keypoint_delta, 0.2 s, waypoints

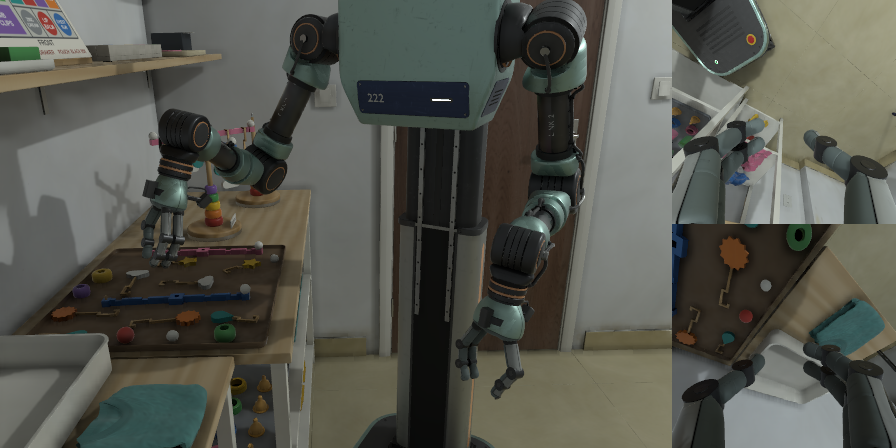R -342 361 890, -28 92 -27, 66 -2 -75, 41, tips 0 -30 146, 12 29 147, -12 29 147. L 239 545 751, -20 97 -12, 52 0 -86, 42, tips 0 30 145, 12 -29 146, -12 -29 147. Base. Camera 1390, -1 33 94, 100 2 0

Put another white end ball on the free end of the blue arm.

R485543520527509517539518552t500505499i500496499m500496499 L500500500502500496497500504t500500500i500500500m500500500 B500500500
